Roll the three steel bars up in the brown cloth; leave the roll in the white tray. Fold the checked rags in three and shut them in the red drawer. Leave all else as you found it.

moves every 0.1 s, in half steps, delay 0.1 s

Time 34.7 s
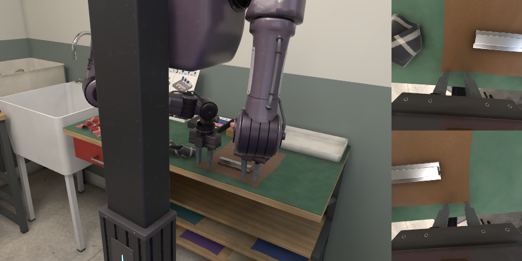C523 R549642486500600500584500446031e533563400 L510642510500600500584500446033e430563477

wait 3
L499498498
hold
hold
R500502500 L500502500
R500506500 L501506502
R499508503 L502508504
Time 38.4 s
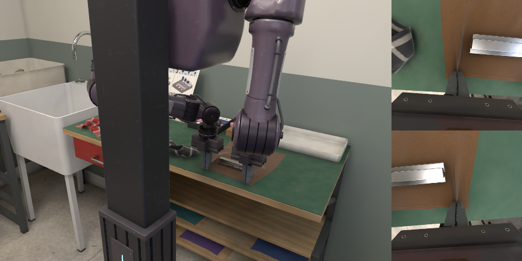C523 R547646488500600500584500446002e533564403 L513646511500600500584500446002e433564478

hold
R496500500
L503502496
hold
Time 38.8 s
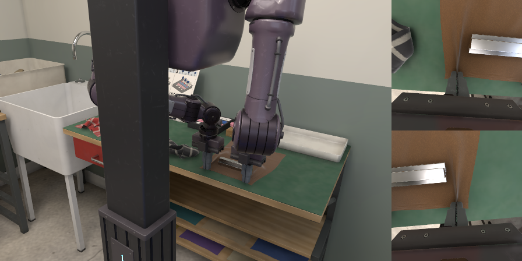C523 R546646488500600500584500446002e533564404 L513646510500600500584500446002e433564478

hold
hold
Le500500513
Le497500526
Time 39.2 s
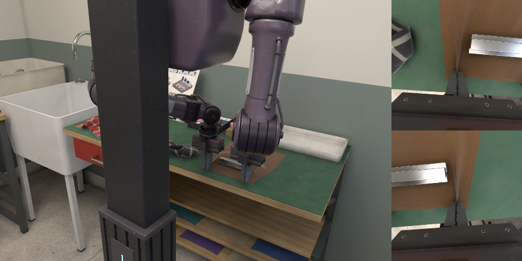C523 R546646488500600500584500446002e533564404 L513646510500600500584500446002e433564478

Le497500530
Le500500531
Le502498535
Le503498538
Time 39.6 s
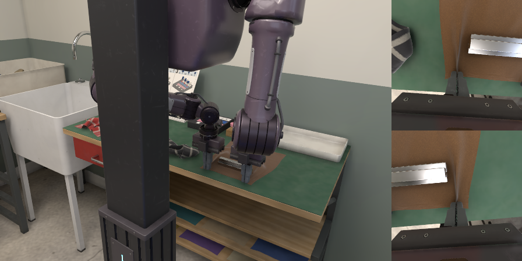C523 R546646488500600500584500446002e533564404 L513646510500600500584500446002e432564485

Le504496540
Le506496544
L501502497e508494547
Le510492548
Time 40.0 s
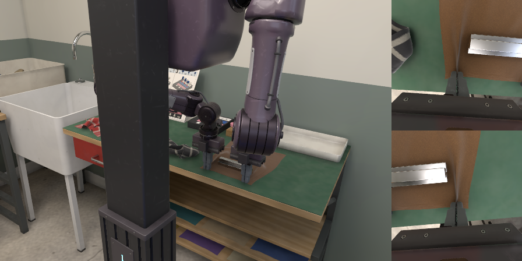C523 R546646488500600500584500446002e533564403 L513646510500600500584500446002e433562496

Le512488552
Le514486556
Le515484557
Le518480558
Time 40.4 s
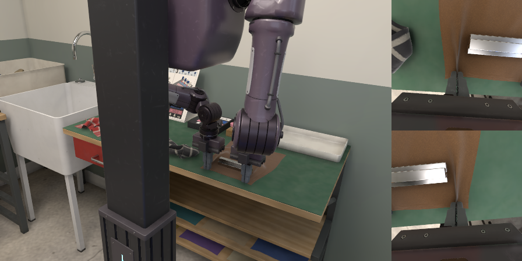C523 R546646488500600500584500446002e533564403 L514646510500600500584500446002e435560505

Le520476559
Le522474558
Le525474555
Le527470554
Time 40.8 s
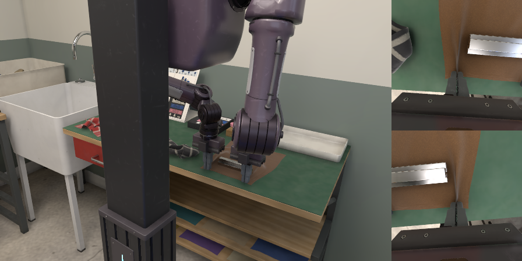C523 R546646488500600500584500446002e533564403 L514646510500600500584500446002e439555517

Le529468550
Le533466548
L500502496e534466546
Le536464542
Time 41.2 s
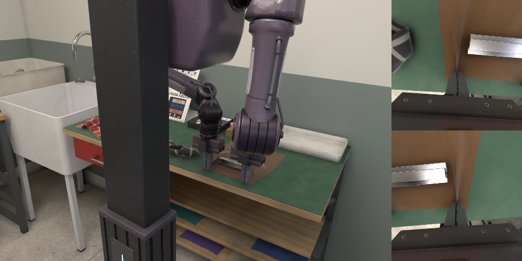C523 R546646488500600500584500446002e533564403 L514646510500600500584500446002e445548529

Le541462538
Le544460534
Le545458532
Le538466523
